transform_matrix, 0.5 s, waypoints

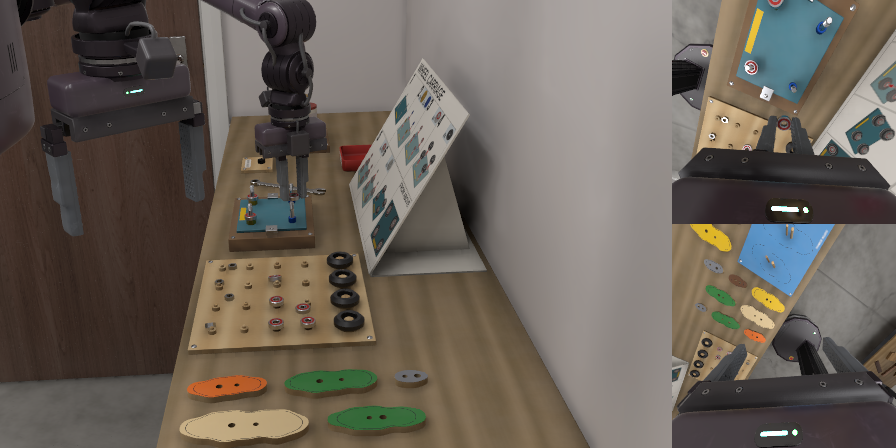R 373 -261 313, 0 0 -100, -74 -68 0, 110. L 451 332 97, 0 0 -100, 90 44 0, 20. Base. Camera 589 -913 571, -5 92 -39, 100 4 -2
right matrix: 0.677 -0.736 -0.002 0.373 -0.736 -0.677 -0.003 -0.261 0.001 0.003 -1.000 0.313; gripper: 0.110
left matrix: -0.440 0.898 -0.001 0.451 0.898 0.440 -0.004 0.332 -0.003 -0.002 -1.000 0.097; gripper: 0.020
base: 0.000 0.000 0.000

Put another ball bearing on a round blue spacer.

right matrix: 0.677 -0.736 -0.002 0.373 -0.736 -0.677 -0.004 -0.260 0.002 0.004 -1.000 0.312
left matrix: -0.441 0.898 -0.001 0.442 0.898 0.441 0.001 0.377 0.001 -0.001 -1.000 0.081; gripper: 0.014
